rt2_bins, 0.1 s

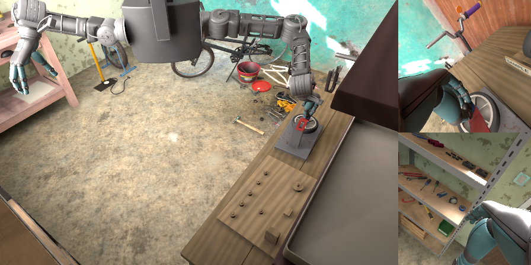R 454 -396 403, 9 12 -99, 85 -53 1, 96, tips 15 -12 123, 21 106 124, 4 106 125, -13 107 122. L 396 589 112, 0 0 -100, 67 -75 0, 13, tips 15 -32 124, 24 -59 125, 7 -61 125, -10 -40 66. Base. Camera 1237 128 882, -71 -1 -70, 5 100 -6

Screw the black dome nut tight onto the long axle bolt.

0 128 128 128 128 128 128 0 128 128 128 128 128 128 128 128 128 128 128 128 128 128 128 128 128 128 255 129 121 124 128 131 126 128 132 126 128 128 127 128 128 128
